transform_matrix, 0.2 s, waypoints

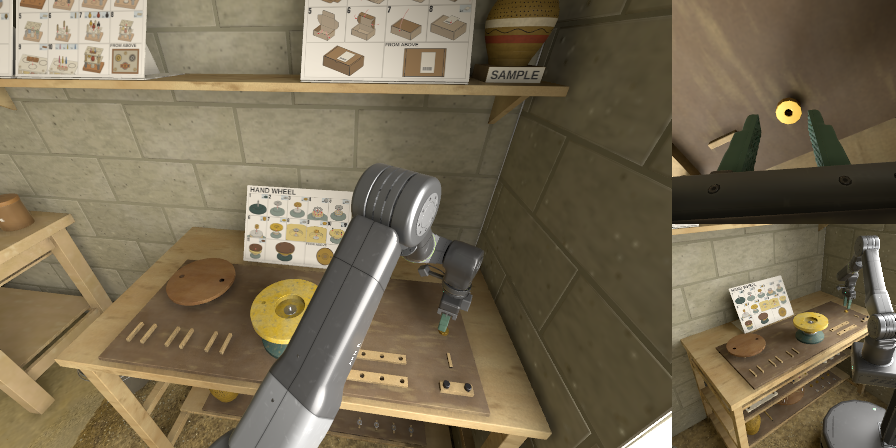R 190 -582 71, 0 0 -100, 48 -88 0, 43. Base. Camera -94 -50 730, 72 -44 -54, -52 -85 0
matrix: 0.876 0.482 0.004 0.190 0.482 -0.876 0.004 -0.582 0.005 -0.002 -1.000 0.071; gripper: 0.043
base: 0.000 0.000 0.000

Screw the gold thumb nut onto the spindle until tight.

matrix: 0.871 0.491 0.000 0.185 0.491 -0.871 -0.001 -0.590 -0.001 0.001 -1.000 0.068
